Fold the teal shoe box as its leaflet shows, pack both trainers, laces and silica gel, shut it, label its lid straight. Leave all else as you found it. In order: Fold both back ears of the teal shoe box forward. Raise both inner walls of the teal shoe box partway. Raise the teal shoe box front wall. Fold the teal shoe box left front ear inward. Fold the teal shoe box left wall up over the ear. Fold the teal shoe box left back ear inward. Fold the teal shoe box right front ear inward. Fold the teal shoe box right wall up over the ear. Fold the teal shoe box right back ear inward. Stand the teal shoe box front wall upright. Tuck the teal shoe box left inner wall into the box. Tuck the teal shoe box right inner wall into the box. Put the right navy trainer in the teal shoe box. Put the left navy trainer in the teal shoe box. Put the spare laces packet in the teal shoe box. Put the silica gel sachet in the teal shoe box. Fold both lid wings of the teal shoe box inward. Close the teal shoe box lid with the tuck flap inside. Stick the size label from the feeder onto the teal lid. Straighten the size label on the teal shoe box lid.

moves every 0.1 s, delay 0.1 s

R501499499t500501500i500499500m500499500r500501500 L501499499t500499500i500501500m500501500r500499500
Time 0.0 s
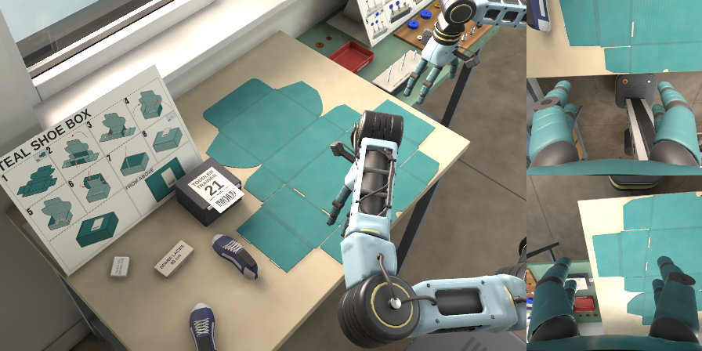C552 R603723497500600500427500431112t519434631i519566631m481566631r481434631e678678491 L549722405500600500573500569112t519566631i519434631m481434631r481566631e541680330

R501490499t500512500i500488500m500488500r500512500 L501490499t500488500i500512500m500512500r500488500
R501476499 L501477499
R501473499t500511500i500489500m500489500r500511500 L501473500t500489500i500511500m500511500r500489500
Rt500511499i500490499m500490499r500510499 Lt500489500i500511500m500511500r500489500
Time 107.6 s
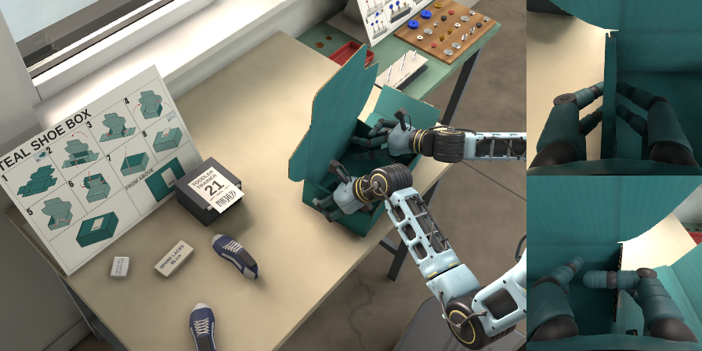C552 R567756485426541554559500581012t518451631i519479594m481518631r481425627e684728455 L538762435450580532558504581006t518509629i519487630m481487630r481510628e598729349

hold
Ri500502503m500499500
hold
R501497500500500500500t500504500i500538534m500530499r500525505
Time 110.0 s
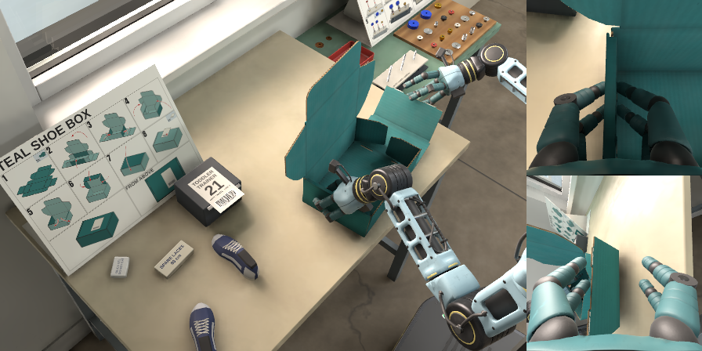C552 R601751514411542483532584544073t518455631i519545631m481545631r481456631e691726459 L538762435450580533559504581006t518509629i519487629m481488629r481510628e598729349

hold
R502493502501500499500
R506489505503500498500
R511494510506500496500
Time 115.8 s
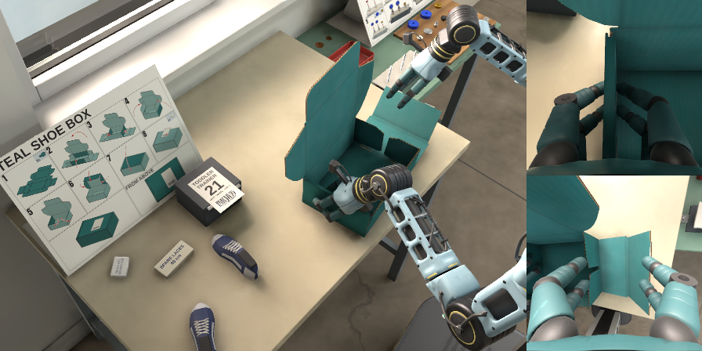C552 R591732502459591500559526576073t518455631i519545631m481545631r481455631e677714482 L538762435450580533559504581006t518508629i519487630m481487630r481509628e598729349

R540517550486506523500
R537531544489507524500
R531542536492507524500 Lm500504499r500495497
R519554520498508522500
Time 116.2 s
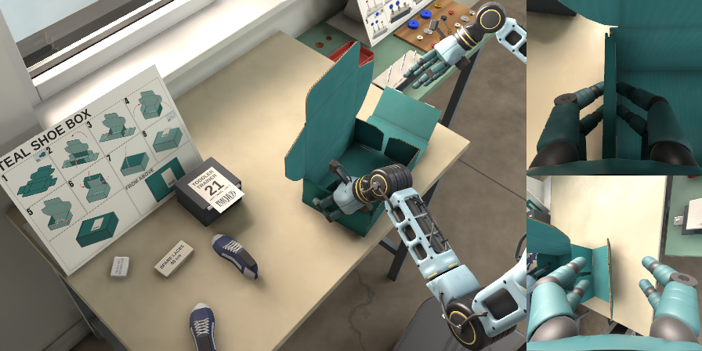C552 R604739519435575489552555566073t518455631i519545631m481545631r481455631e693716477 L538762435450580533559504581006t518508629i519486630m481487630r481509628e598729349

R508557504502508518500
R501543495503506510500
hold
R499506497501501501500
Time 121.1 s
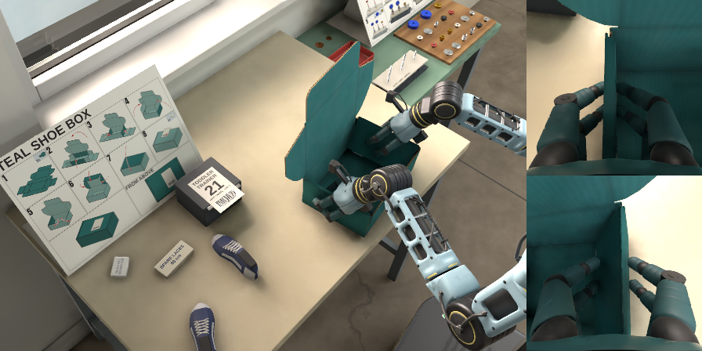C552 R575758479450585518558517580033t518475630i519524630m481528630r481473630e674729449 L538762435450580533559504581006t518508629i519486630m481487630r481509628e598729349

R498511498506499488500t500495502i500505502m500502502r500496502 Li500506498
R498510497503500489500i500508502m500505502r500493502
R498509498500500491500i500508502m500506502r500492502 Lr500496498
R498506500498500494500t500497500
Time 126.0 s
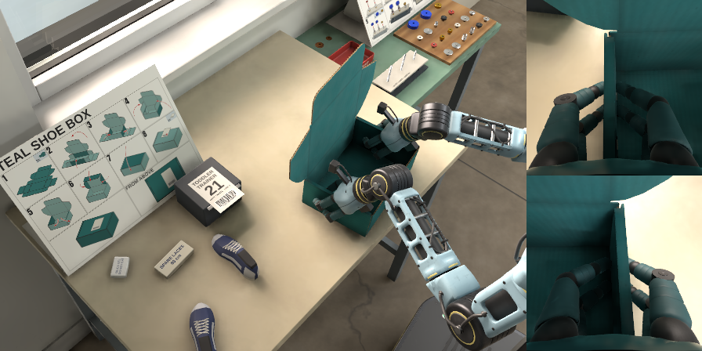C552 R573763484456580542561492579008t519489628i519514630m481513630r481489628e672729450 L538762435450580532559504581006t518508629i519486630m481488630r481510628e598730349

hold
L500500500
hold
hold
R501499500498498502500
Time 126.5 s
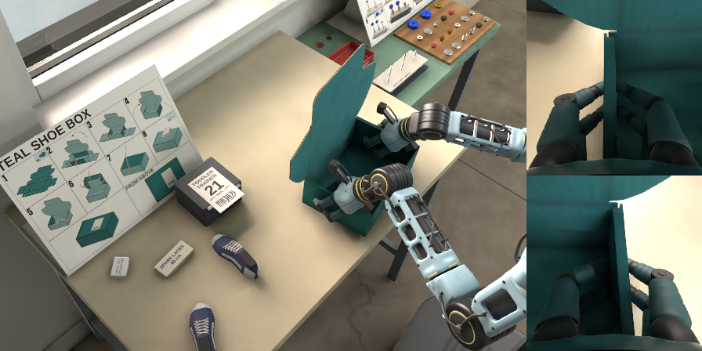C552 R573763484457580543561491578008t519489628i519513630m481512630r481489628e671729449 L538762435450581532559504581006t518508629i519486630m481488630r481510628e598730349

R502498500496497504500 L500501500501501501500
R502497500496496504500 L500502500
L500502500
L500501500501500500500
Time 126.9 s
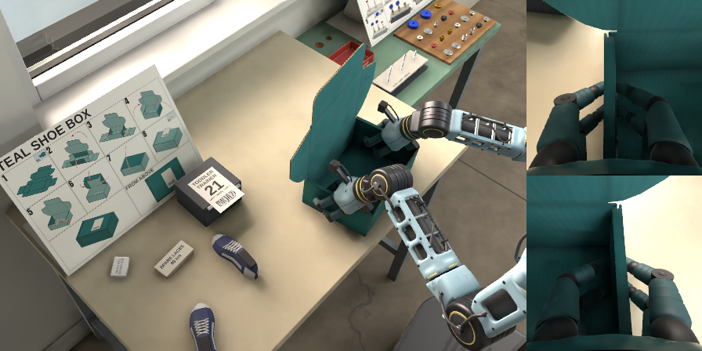C552 R573762484455580540561494579008t519489628i519513630m481513630r481489628e672729450 L538762435450580533559504581006t518508629i519486630m481488630r481510628e598730349

hold
hold
Rt500500501m500496498r500500499 L500502500t500498499i500504498m500503499r500498499
R501501500t500496501i500500499m500501499r500496501 Lt500499500i500501500m500501500r500499500
Rt500490503i500508501m500508501r500490503 Lt500502500i500498500m500498500r500502500
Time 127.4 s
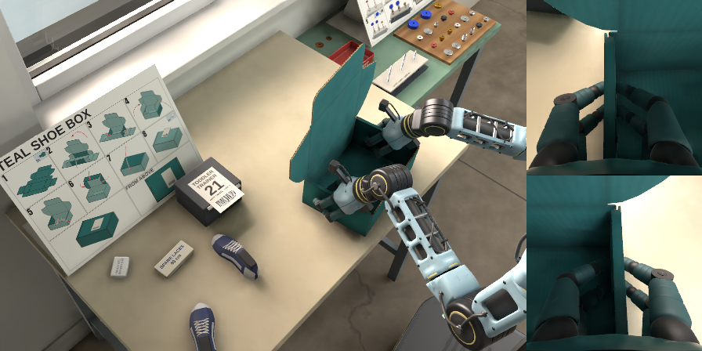C552 R573762484454580538560495580008t519489628i519512630m481513630r481489628e673729450 L538762435450580533559503581006t518508629i519486630m481488630r481510628e598730349

Rt500487502i500512501m500512501r500487503 Lt500504500i500497500m500496500r500504500
R501496500i500512501m500511501 L500493499t500509500i500493500m500493500r500508501
R501489500i500508501m500507501 L500480499t500522501i500481500m500481500r500521502
R502476499t500498500 L502462498t500522502i500482501m500481501r500521503
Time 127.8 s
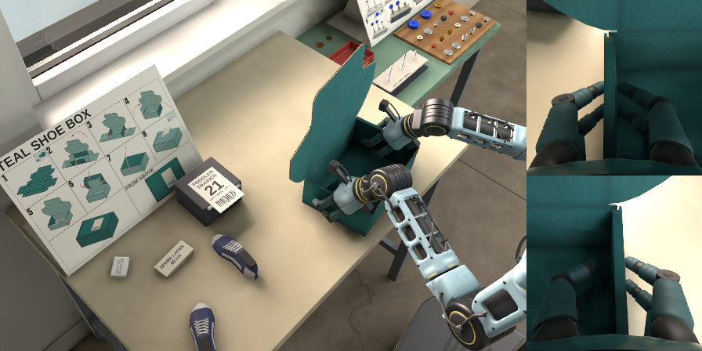C552 R573762484454580538559496580029t519477631i519522631m481522630r481478631e673729450 L538762435451581533559503581013t518512629i519483630m481484630r481513628e598730349

R504464497i500501500 L504448495t500517502r500517502
R506454496499500501500e494499505 L498444488500502496500i500493500m500492500e486497509
R509450496498499501500e494498507 L488448480499504491500t500503500
R521454499491497502500 L473464470497507489500r500502500
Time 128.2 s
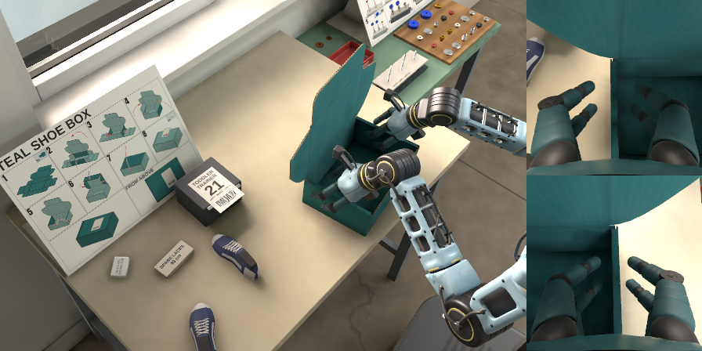C552 R574751484453580538559497581034t519475631i519525631m481525631r481475631e672729451 L538746433451581534559502580053t518535632i519466631m481466631r481533631e597729351

R534463501484493504500 L462480462496508490500i500499500
R547475504479490506500 L455494457495507493500r500501500
R554485507479488508500 L453502457494505495500
R557492509481487509500 L450507462494504496500
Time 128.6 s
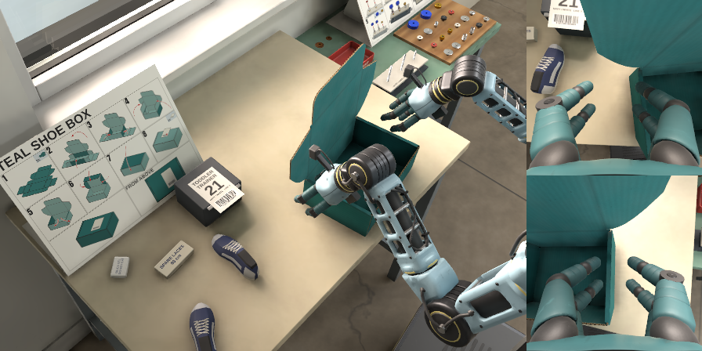C552 R584737483447582521553512584035t519475631i519525631m481525631r481475631e678729452 L527737421464587534566498575055t518536631i519464631m481464631r481535631e587727350

R557497509483487510500 L447509467494503496500
R557498508486488510500 L443509472494503495500
R558498507488489511500 L440509476494503494500
R558497505492491511500 L439509479493503494500
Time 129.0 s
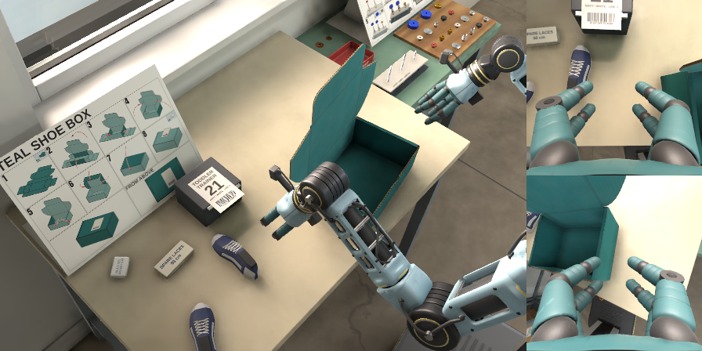C552 R601735486438578497539534586035t519475631i519525631m481525631r481475631e694727449 L511740410470591530569499572055t518536631i519464631m481464631r481535631e576723348

R555496503495493511500 L443509482493503496500
R539497501 L461505487495502498500
L481502493
hold
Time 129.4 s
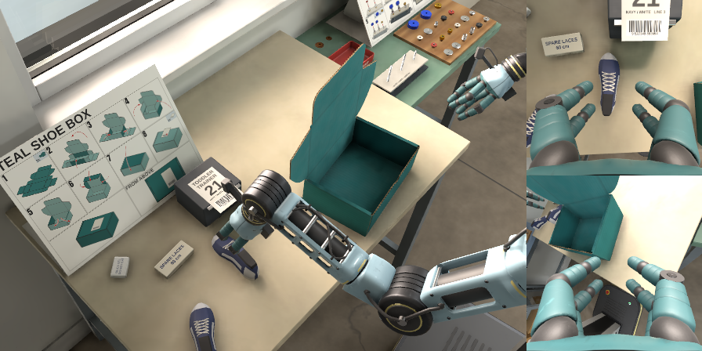C552 R622734487428568483523546586035t519475631i519525631m481525631r481475631e706724441 L489744402479595523572499569055t518536631i519464631m481464631r481535631e563714351

R502501500499500500500
hold
R501500500
hold
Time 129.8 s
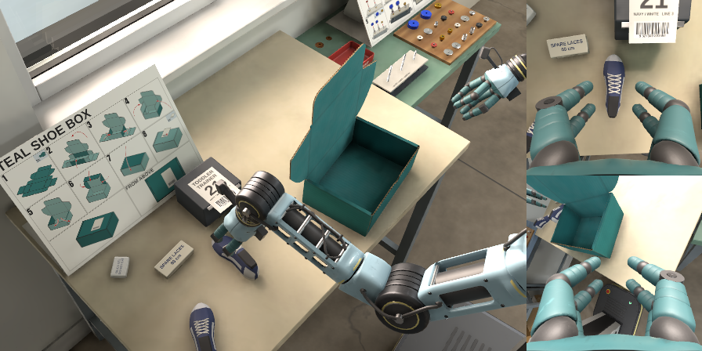C552 R623734487428567482523547585035t519475631i519525631m481525631r481475631e707724440 L487744402479595522572500569055t518536631i519464631m481464631r481535631e562713351

hold
hold
R500500499 L501499499
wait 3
L501514498500502500500
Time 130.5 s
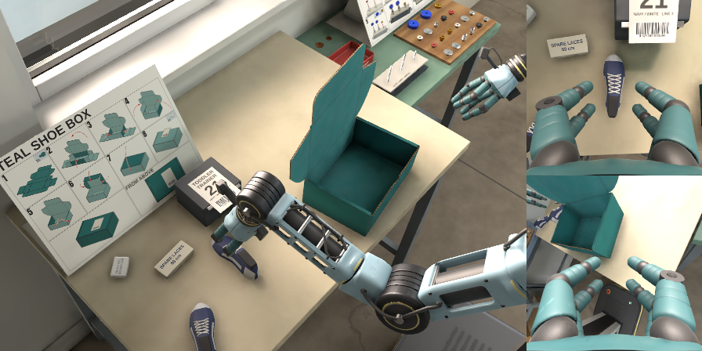C552 R623734487428567482523547585035t519475631i519525631m481525631r481475631e706724440 L487744402479595522572500569055t518536631i519464631m481464631r481535631e562713351

R501500499 L501529498500503500500
L501541498
L501543498
L501537499e504504497
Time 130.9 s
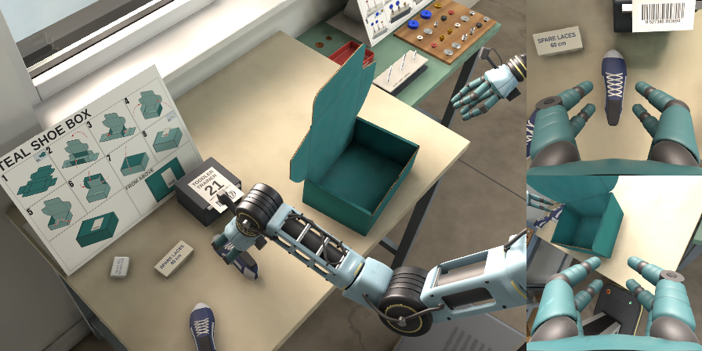C552 R623734487428567482523547585035t519475631i519525631m481525631r481475631e707724440 L487754401480595523574500567055t518536631i519464631m481464631r481535631e563714351

L501529499
L501517499
hold
hold
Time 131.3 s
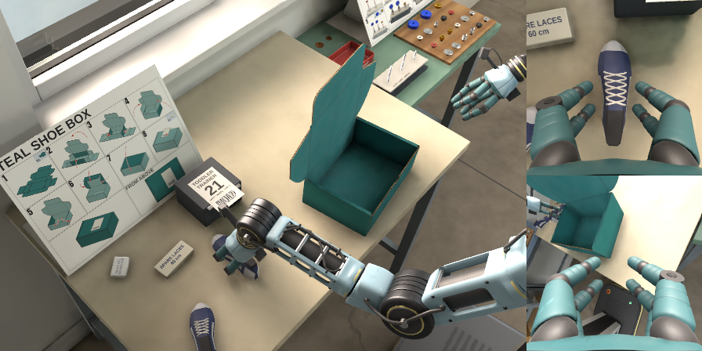C552 R623734487428567482523547585035t519475631i519525631m481525631r481475631e706724440 L487764401480595523574500567055t518536631i519464631m481464631r481535631e565715350

hold
Lt500495500i500505500m500505500r500495500
hold
Lt500495500i500505500m500505500r500495500
Lt500495500i500505500m500505500r500495500
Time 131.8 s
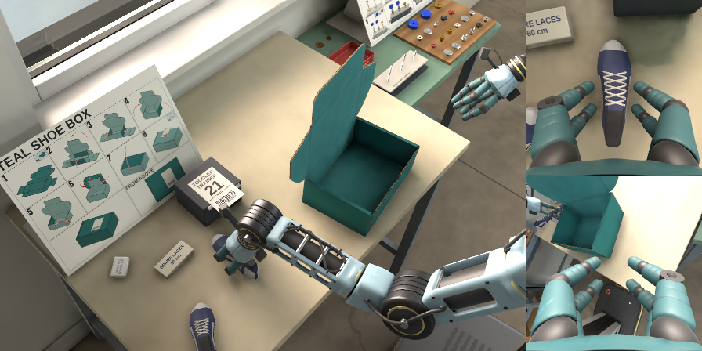C552 R623734487428567482523547585035t519475631i519525631m481525631r481475631e706724440 L487764401479595523574500567049t518532631i519467631m481467631r481533631e565716350

Lt500495500i500505500m500505500r500495500
Lt500495500i500505500m500505500r500495500
Lt500495500i500505500m500505500r500495500
Lt500495500i500505500m500505500r500495500
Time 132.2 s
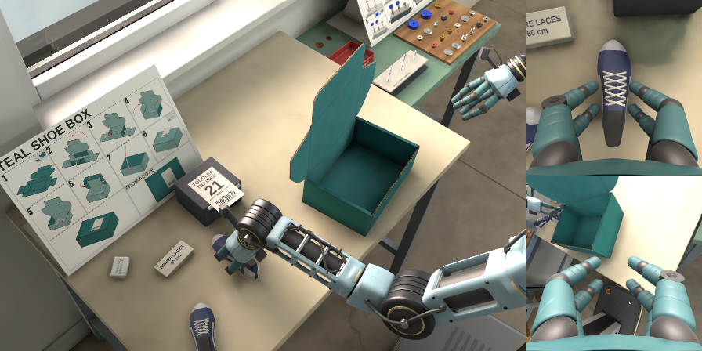C552 R623734487428567482523547585035t519475631i519525631m481525631r481475631e706724440 L487764401479595523574500567038t518527631i519472631m481472631r481527631e565716350

Lt500495500i500505500m500501500r500499500
Lt501500500i500505500
Lt500501500i500502500r500501500
Lt500493498i500508498m500511498r500489498
Lt500486495i500517494m500520494r500480493
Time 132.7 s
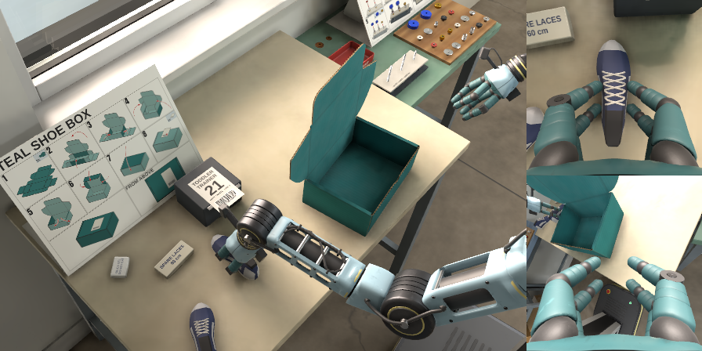C552 R623734487428567482523547585035t519475631i519525631m481525631r481475631e706724440 L487764401479595523574500567031t519524632i519477631m481473631r481526631e565716350

Lt500481493i500524490m500526490r500473489
Lt500483494r500475490
hold
Lt500485495
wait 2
Le496497495
Le490493486
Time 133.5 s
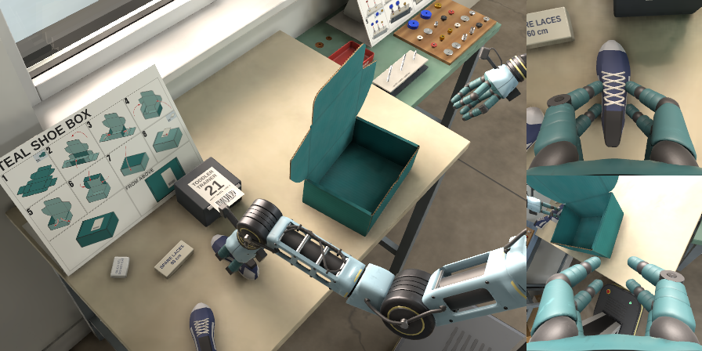C552 R623734487428567482523547585035t519475631i519525631m481525631r481475631e706724440 L487764401479595523574500567026t519521630i519478631m481475631r481523631e565716350

Le484488478
L500499499e481484475
Le480481476
Le481480479
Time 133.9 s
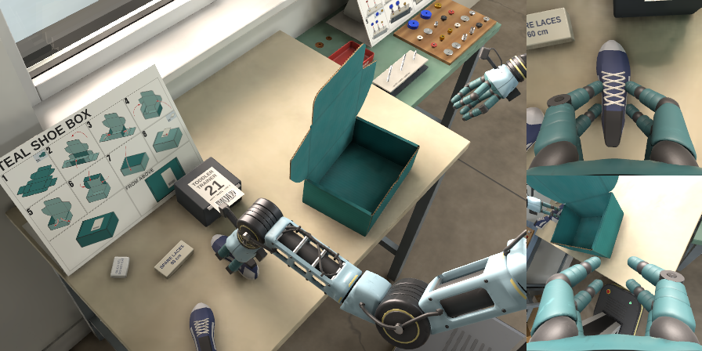C552 R623734487428567482523547585035t519475631i519525631m481525631r481475631e706724440 L487764401479595522574501567026t519521630i519478631m481475631r481523631e561712343

L501491498
L502481498
L509471497e496493486
L519467496
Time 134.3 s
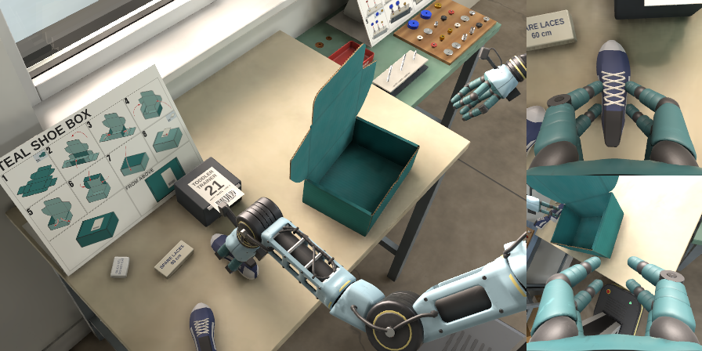C552 R623734487428567482523547585035t519475631i519525631m481525631r481475631e706724440 L487762401479595523574500567026t519521630i519479631m481475631r481523631e556707337

L535470493
L548474492501501499500
L557478495
L560478499502501500500
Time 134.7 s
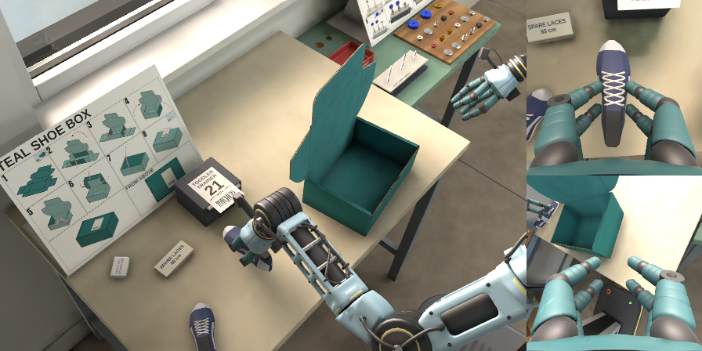C552 R623734487428567482523547585035t519475631i519525631m481525631r481475631e707724440 L497751399479595523574500567026t519521630i519478631m481475631r481523631e558707328

L560478507503500501500
L558477514504500501500
L555478523505500501500e507507501
L552478530505500501500e504509511
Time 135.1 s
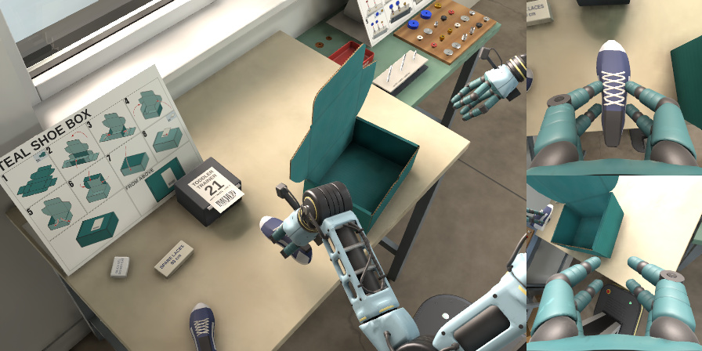C552 R623734487428567482523547585035t519475631i519525631m481525631r481475631e706724440 L518743401477594527574499567026t519521630i519478631m481475631r481523631e563708319

L549481537505501501500
L546482542506501502500
L543486545505501502500
L542488547505500501500
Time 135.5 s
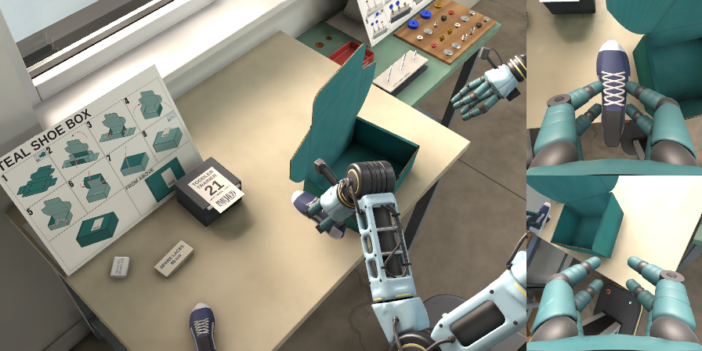C552 R623734487428567482523547585035t519475631i519525631m481525631r481475631e706724440 L535737414475591532575497566026t519521630i519478631m481475631r481523631e564712326

L541491547
L542494548502499500500
L541496548501498500500e508506553
L541498549499496499500e511502556
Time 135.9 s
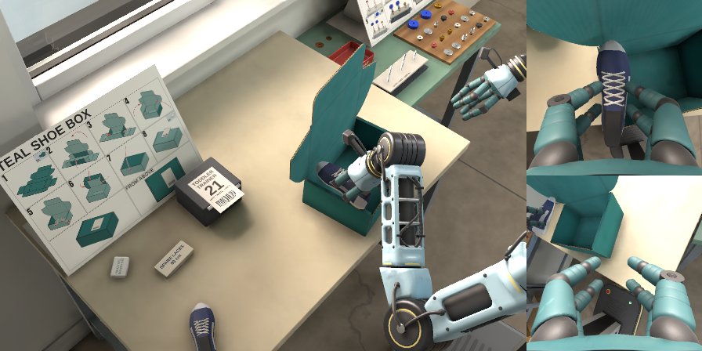C552 R623734487428567482523547585035t519475631i519525631m481525631r481475631e706724440 L550733431474590536574495567026t519521630i519478631m481475631r481523631e567717343

L540500549497494497500e514498560
L538502551495491496500e520493564
L534504554493487495500e524486569
L528504554491484495500
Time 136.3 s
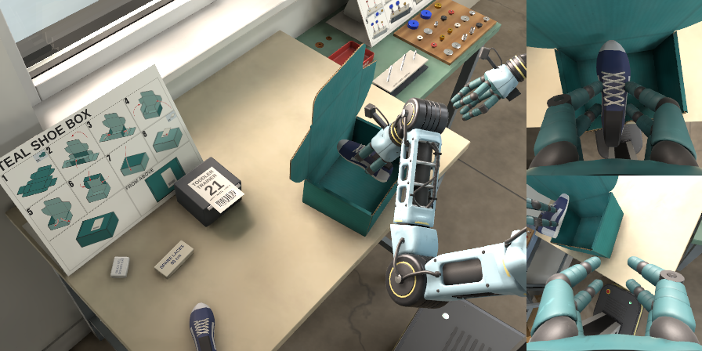C552 R623734487428567483523547585035t519475631i519525631m481525631r481475631e706724440 L563734449474592530569496572026t519521630i519478631m481475631r481523631e571717364

L519502538492488496500
L510500519
L502499503500498500500
Li501523490m501526490r501476491
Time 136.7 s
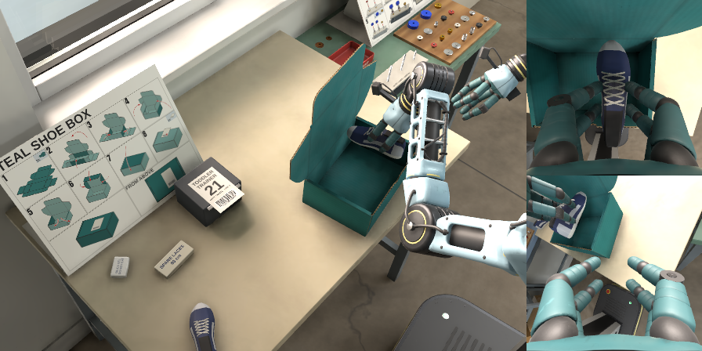C552 R623734488428567482523547585035t519475631i519525631m481525631r481475631e706724440 L571735464475595517558501582026t519521630i519478631m481475631r481523631e579710383

hold
L500501499
L501512500
L501526499
